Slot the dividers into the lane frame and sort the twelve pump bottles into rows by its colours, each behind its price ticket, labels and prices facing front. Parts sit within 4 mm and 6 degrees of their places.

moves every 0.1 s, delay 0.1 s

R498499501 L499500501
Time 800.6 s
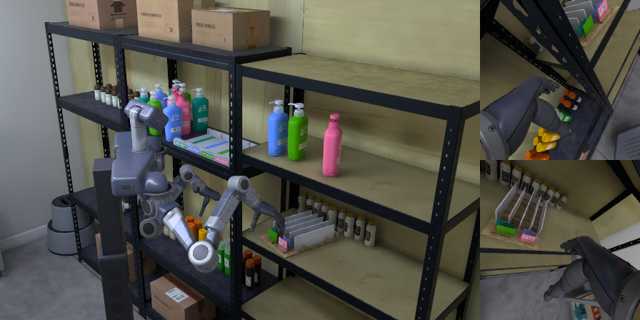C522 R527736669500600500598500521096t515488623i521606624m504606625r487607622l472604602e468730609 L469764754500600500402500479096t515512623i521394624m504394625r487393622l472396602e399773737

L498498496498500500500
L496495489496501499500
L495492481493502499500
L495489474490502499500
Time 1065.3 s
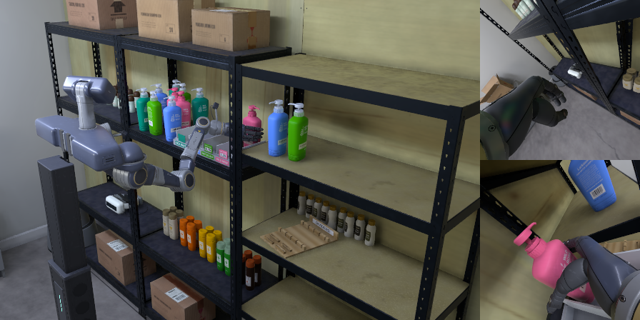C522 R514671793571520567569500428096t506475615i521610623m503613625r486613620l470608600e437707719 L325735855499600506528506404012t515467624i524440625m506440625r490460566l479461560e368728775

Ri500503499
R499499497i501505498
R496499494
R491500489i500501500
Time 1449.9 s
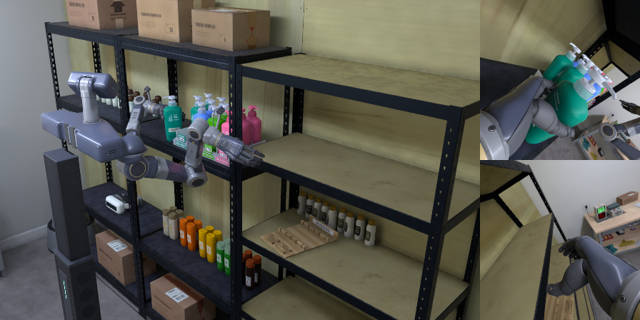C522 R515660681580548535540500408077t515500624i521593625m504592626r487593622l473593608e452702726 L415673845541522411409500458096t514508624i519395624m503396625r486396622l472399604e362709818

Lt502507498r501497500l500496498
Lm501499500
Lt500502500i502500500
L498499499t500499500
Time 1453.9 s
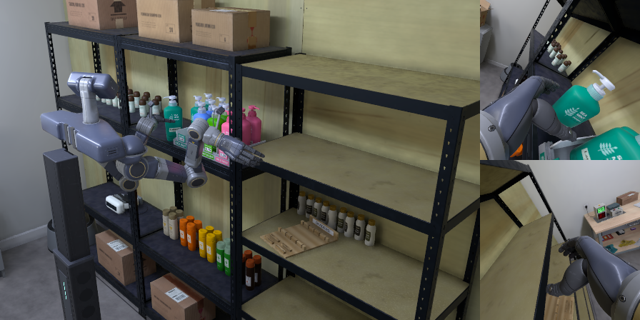C522 R515660680580548535540500408077t515500624i521593625m504592626r487593622l473593608e452702726 L407673833560523576579499438096t516513623i521394624m504393625r487393622l472396602e368733782

L506500490500482500500e519491477
L506499491501482500500e519490478
L505500492501483500500e518488481
L505500493500485500500e516487484
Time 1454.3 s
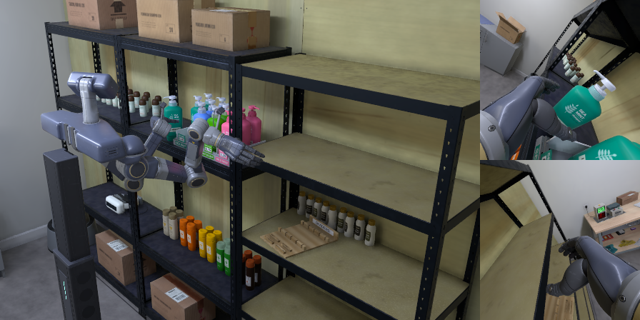C522 R515660680580548535540500408077t515500624i521593625m504592626r487593622l473593608e452702726 L410673829537523590593500462096t516513623i521394624m504393625r487393622l472396602e376729772

L504499495500487500500e514487486
L503499497500489500500e512488488
L502500503500493500500
L501500508500497500500e505495497
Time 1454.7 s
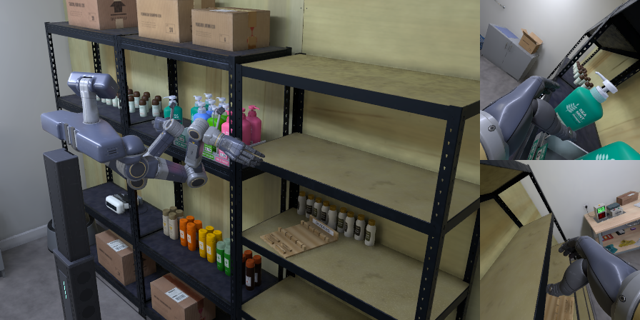C522 R516660680580548535540500408077t515500624i521593625m504592626r487593622l473593608e451702726 L412673828521522595598500478096t516513623i521394624m504393625r487393622l472396602e381724767

L499500507
hold
hold
hold
hold
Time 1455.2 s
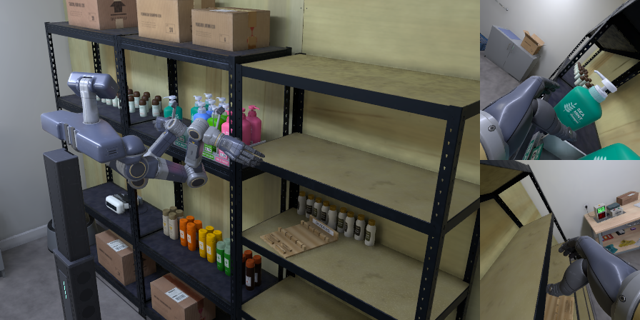C522 R515660680580548535540500408077t515500624i521593625m504592626r487593622l473593608e452702726 L412673830521523595598500479096t516513623i521394624m504393625r487393622l472396602e382723766

hold
L498500502
L497500503
hold
hold
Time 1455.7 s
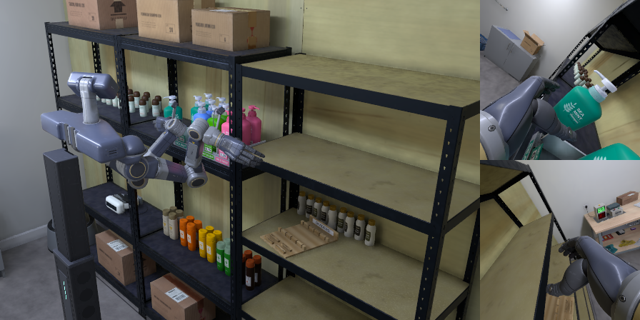C522 R515660680580548535540500408077t515500624i521593625m504592626r487593622l473593608e452702726 L412673830521523595598500479096t516513623i521394624m504393625r487393622l472396602e381724767

hold
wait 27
L498500501
L500500507e502497497
L501499515e504495495
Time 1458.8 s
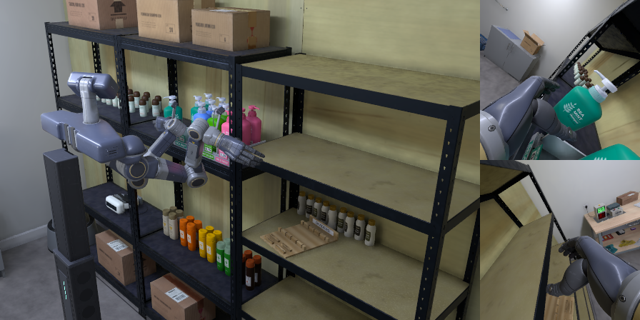C522 R515660680580548535540500408077t515500624i521593625m504592626r487593622l473593608e452702726 L412673832521523595598500479096t516513623i521394624m504393625r487393622l472396602e382723766

L502499519e505495500
L502500520
L501499519500499499500
L501499516
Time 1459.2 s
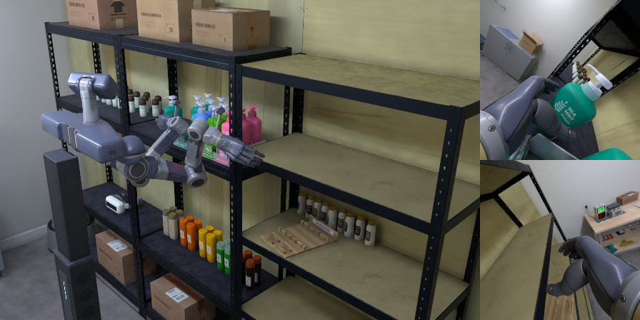C522 R515660680580548535540500408077t515500624i521593625m504592626r487593622l473593608e452702726 L414673840520523595598500480096t516513623i521394624m504393625r487393622l472396602e383721767

L500499512500499500500
L499499509
hold
L498500501
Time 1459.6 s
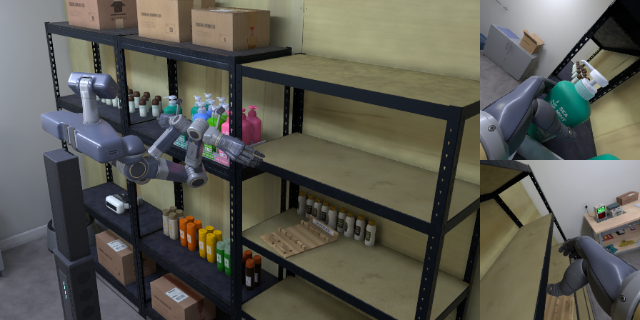C522 R515660680580548535540500408077t515500624i521593625m504592626r487593622l473593608e452702726 L415673844519523596598500481096t516513623i521394624m504393625r487393622l472396602e384720769

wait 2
Lt499488502i500510501m500506500r500506500l500504502
Lt499483502i500516501m500512500r500512500l500509505
Lt499488502m500512500l500510505
Lt500499500i500499500m500512500r500510499l500505502
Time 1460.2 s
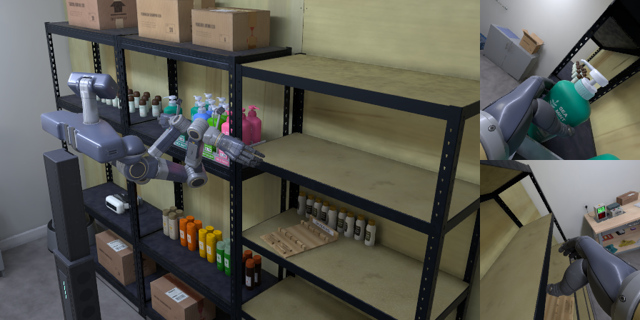C522 R515660680580548535540500408077t515500624i521593625m504592626r487593622l473593608e452702726 L415673845519523596598500480085t515504624i521405625m504403625r487403622l472404607e384720770

Lt500487501i500506501m500499500r500500499
Lt501468500i499514501m500502500r500502500
Lt502451495i499523500m500505500r500505501
Lt502452495i499523500m500509500r501507501
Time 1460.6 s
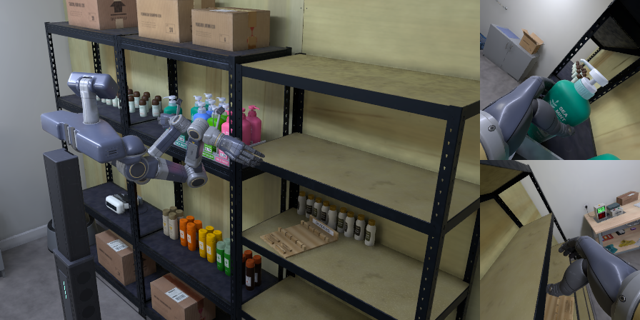C522 R516660680580548535540500408077t515500624i521593625m504592626r487593622l473593608e452702726 L415673845519523595598500480081t515501624i521406625m504404625r487403621l473409609e384720770

Lt502452493i499526499m500512499l499501500
hold
Lm500511500r500507501
hold
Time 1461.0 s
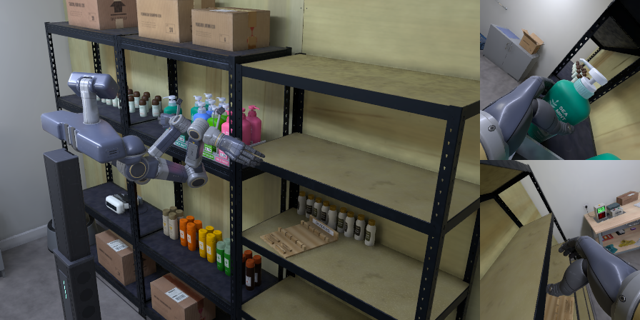C522 R515660680580548535540500408077t515500624i521593625m504592626r487593622l473593608e452702726 L415673845519523595598500480079t516500625i521407625m504405625r487405622l473411609e384720769

hold
L498496500
L498491500501501500500
L498485499501503500500
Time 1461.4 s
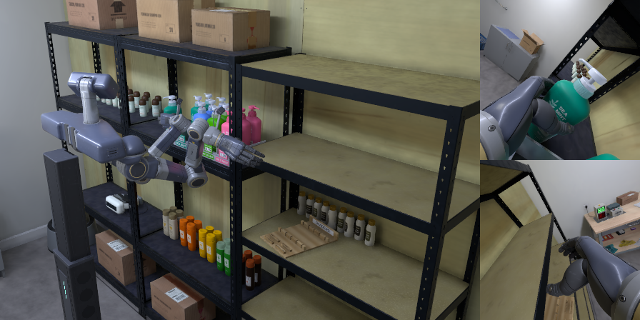C522 R516660680580548535540500408077t515500624i521593625m504592626r487593622l473593608e452702726 L415672845519523595598500480079t514500625i520407625m503405625r487405622l472411609e385719770

L497481497501504499500
L496478495501506499500
L496477494501508500500
L495477493501509500500
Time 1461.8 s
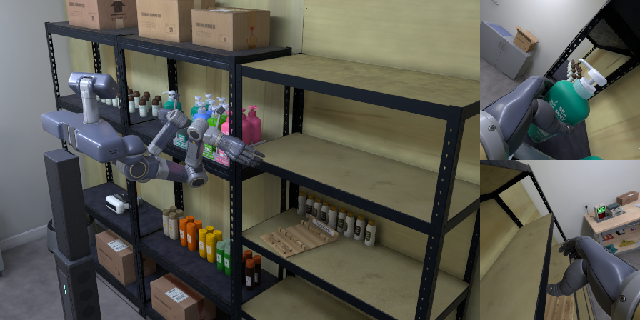C522 R515660680580548535540500408077t515500624i521593625m504592626r487593622l473593608e452702726 L415664843528522593596500471079t514500625i520407625m503405625r487405622l472411609e386717769

L495477493500510500500
L495477492500512500500
L495477491501513500500
L497478489501514500500t502453493i501525500l501498499
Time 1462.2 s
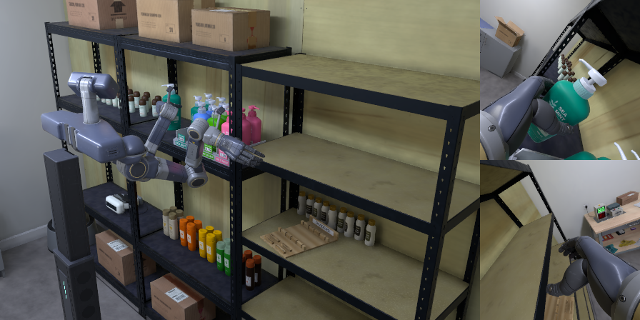C522 R516660680580548535540500408077t515500624i521593625m504592626r487593622l473593608e452702726 L414654840544522587589500455079t514500625i520407625m503405625r487404622l472411609e387715768

L498480486500515500500
L500483484500516500500
L502486484501517499500e502496489
L503491484500517499500
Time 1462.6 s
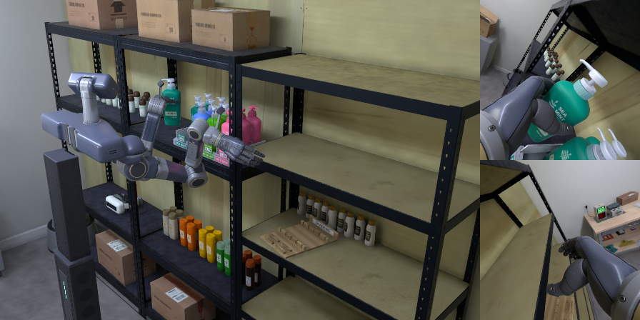C522 R515660680580548535540500408077t515500624i521593625m504592626r487593622l473593608e452702726 L416647833565522573575500434079t513500624i521407625m504405625r487404622l473410609e389713764

L504495484500517500500
L506498485500517500500
L507500485500517500500
L507502485501517500500
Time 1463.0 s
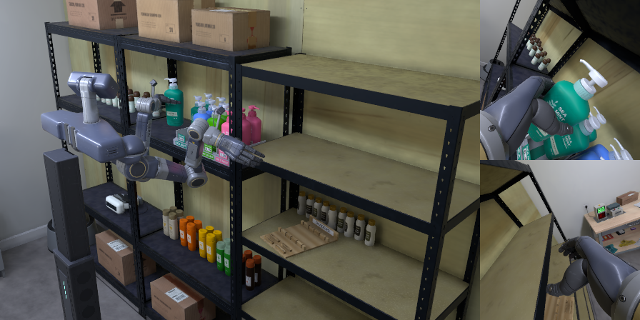C522 R515660680580548535540500408077t515500624i521593625m504592626r487593622l473593608e451702726 L420647825582522554555500416079t513500624i521407625m504405625r487404622l473410609e389713760

L507503486501517500500
L507503487500516500500t505453493l499499500
L507503488500515500500
L506503491500512500500
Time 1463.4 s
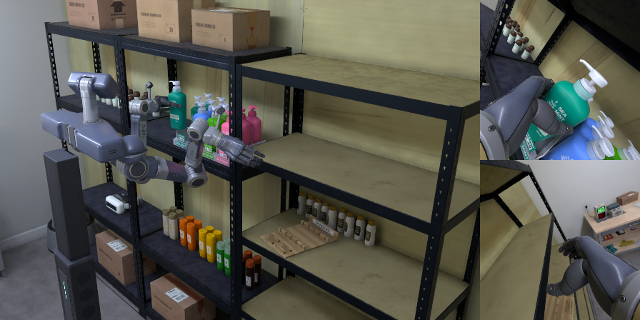C522 R515660680580548535540500408077t515500624i521593625m504592626r487593622l473593608e452702726 L425649819592522532532501405079t513500624i521407625m504405625r487404622l472409609e387715758

L505502495500509500500
L508502503500506500500
L511503511t506454493l501501500
L512503513
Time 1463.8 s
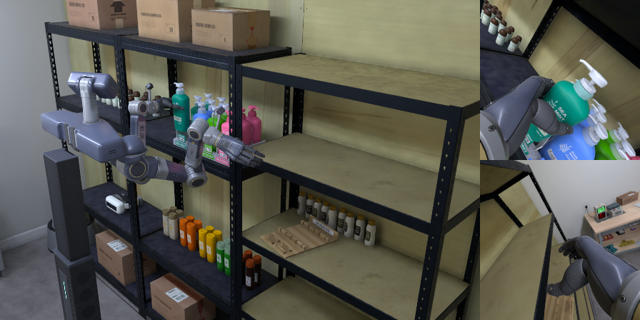C522 R515660680580548535540500408077t515500624i521593625m504592626r487593622l473593608e452702726 L430651819595522523523501403079t513500624i521407625m504405625r487404622l472409609e387716760

L509502511
L503499506l500499500
hold
hold
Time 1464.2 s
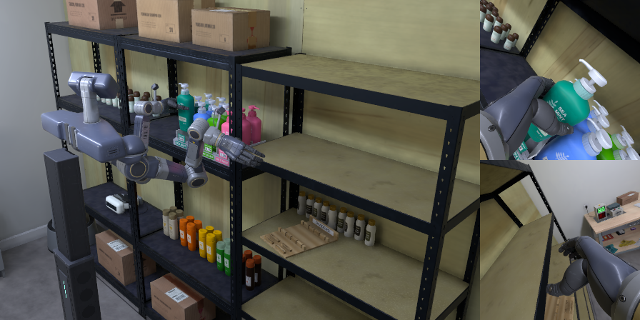C522 R516660681580548535540500408077t515500624i521593625m504592626r487593622l473593608e452702726 L434652823595522523523501403079t514500624i521407625m504405625r487404622l472408608e387716761

hold
Lt506454493l500502501
hold
L499501500
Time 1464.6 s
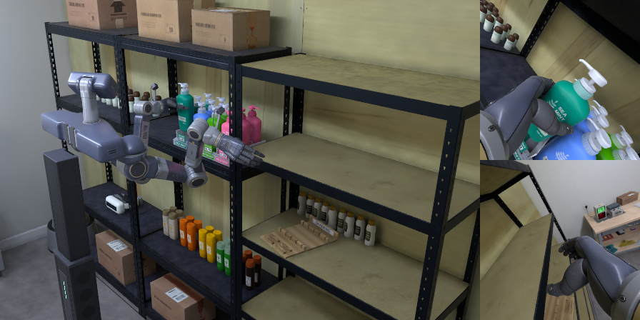C522 R515660680580548535540500408077t515500624i521593625m504592626r487593622l473593608e452702726 L433652823595522523523501403079t514500624i521407625m504405625r487404622l472409609e387716761

L499506501499500500500
L499511501
L499514501498501500500
L500516502
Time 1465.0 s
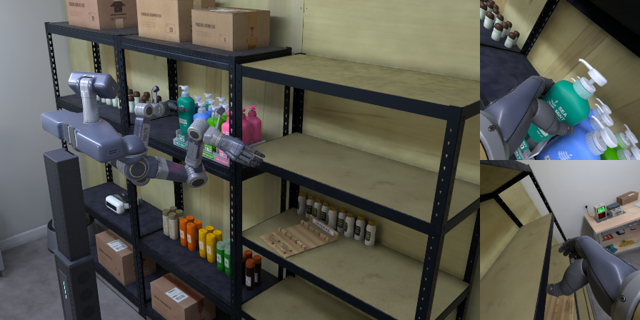C522 R516660680580548535540500408077t515500624i521593625m504592626r487593622l473593608e452702726 L435657823595523522523499403079t514500624i521407625m504405625r487404622l472409609e384720760

L501516503499500500500
L502515504
L502513504
L501512503
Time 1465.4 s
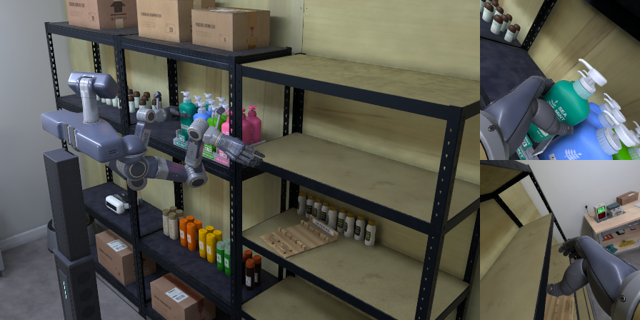C522 R516660680580548535540500408077t515500624i521593625m504592626r487593622l473593608e452702726 L436665825595523522523498403079t514500624i521407625m504405625r487404622l472409609e380726760

L499511501
L498510500l499500500
L497507500
L497505500
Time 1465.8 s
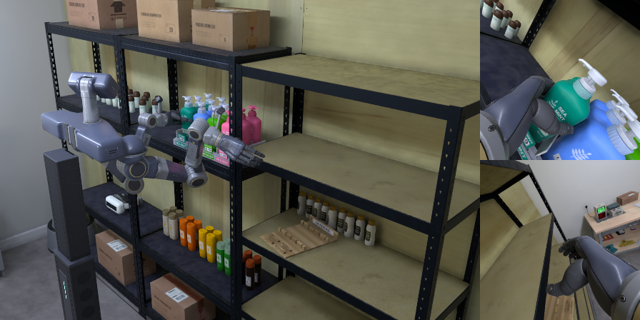C522 R515660680580548535540500408077t515500624i521593625m504592626r487593622l473593608e452702726 L437670826595523522523498403079t514500624i521407625m504405625r487404622l472409609e376729760

L497503500l501499500
L498502499
hold
hold
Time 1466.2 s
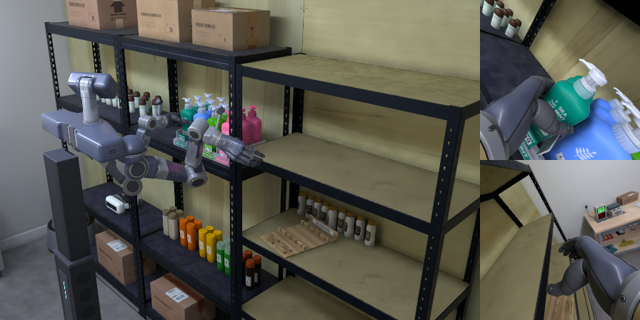C522 R515660680580548535540500408077t515500624i521593625m504592626r487593622l473593608e452702726 L437672826595523522523499403079t515500624i521407625m504405625r487404622l473409609e374731760

hold
Lt497507499i500497500m500486499r500489499l500489495
Lt496513498i500492499m500482498r499485497l501490495
Lt496511498i500490498m500482497r500483495l500490495
